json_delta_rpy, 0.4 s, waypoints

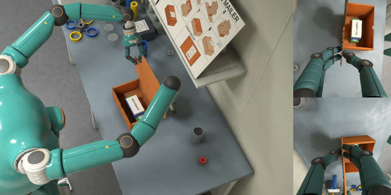R 613 -127 179, 0 13 -99, -100 4 1, 0, tips 0 -7 145, 12 8 146, -12 8 146. L 614 161 180, 1 -49 -87, -100 -4 1, 1, tips 0 8 146, 12 -10 147, -12 -9 147. Base. Camera 117 -855 1662, 26 46 -85, 90 -43 4

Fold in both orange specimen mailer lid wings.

{"right": {"position": {"x": -20.2, "y": 4.1, "z": 0.0}, "rotation": {"roll": -0.1, "pitch": -0.1, "yaw": -26.5}, "thumb": {"thumb_x": 0.0, "thumb_y": 13.5, "thumb_z": -6.9}, "index": {"index_x": 0.0, "index_y": -10.2, "index_z": -4.8}, "middle": {"middle_x": 0.0, "middle_y": -10.7, "middle_z": -4.8}}, "left": {"position": {"x": -20.0, "y": -7.1, "z": 0.0}, "rotation": {"roll": 0.4, "pitch": 0.3, "yaw": 26.4}, "grip": 0.01, "thumb": {"thumb_x": 0.0, "thumb_y": -14.2, "thumb_z": -7.5}, "index": {"index_x": 0.0, "index_y": 12.1, "index_z": -5.3}, "middle": {"middle_x": 0.0, "middle_y": 11.9, "middle_z": -5.7}}, "base": {"forward": 0.6, "left": 0.4, "turn_left": 0.0}}
